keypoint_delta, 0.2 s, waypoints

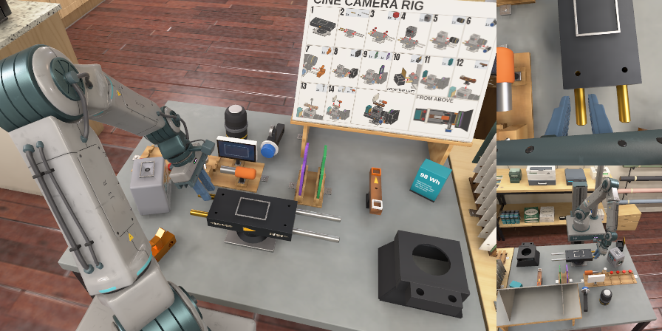R -121 702 609, 39 92 -9, -23 0 -97, 24. Base. Camera 795, -2 71 71, 100 2 0

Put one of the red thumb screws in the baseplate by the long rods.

R491477520491503510500503508 B500500500
